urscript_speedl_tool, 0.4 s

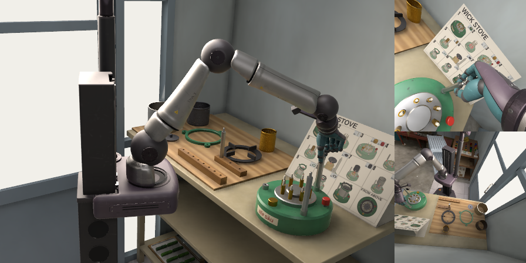R 457 582 1294, -1 100 0, 61 1 79, 4, tips 15 32 124, 16 59 125, 6 44 72, -10 41 64, -21 39 58. Base. Camera 776, 2 37 93, 100 -6 0

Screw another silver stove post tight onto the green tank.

speedl(in_tool([0.000, -0.001, 0.003, 0.01, -0.01, 1.70]), a=5)
rq_move(255)
set_thumb([0.000, 0.000, 0.000])
set_index([-0.002, -0.003, -0.001])
set_middle([0.000, 0.000, -0.010])
set_ring([0.000, 0.000, -0.010])
set_little([0.001, 0.003, -0.006])
set_base([0.000, 0.000, 0.000])
